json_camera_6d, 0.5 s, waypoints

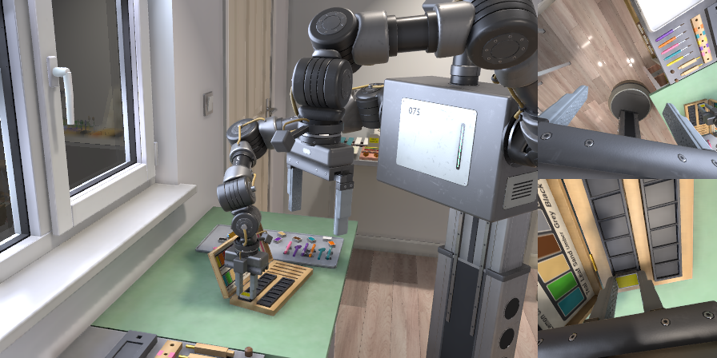R -61 309 1453, -2 96 29, 90 14 -42, 30. L 76 56 848, -2 96 29, -53 -25 81, 110. Base. Camera 756, 2 -96 -29
{"right": {"position": [-0.061, 0.309, 1.453], "rotation": [0.442, -0.252, 0.861, 0.897, 0.141, -0.419], "gripper": 0.030}, "left": {"position": [0.076, 0.056, 0.848], "rotation": [-0.847, 0.140, -0.512, -0.531, -0.255, 0.809], "gripper": 0.110}, "base": [0.000, 0.000, 0.000]}

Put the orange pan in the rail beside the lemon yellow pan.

{"right": {"position": [-0.061, 0.304, 1.452], "rotation": [0.450, -0.251, 0.857, 0.893, 0.143, -0.426], "gripper": 0.035}, "left": {"position": [0.077, 0.057, 0.848], "rotation": [-0.848, 0.140, -0.512, -0.530, -0.255, 0.809], "gripper": 0.110}, "base": [0.000, 0.000, 0.000]}
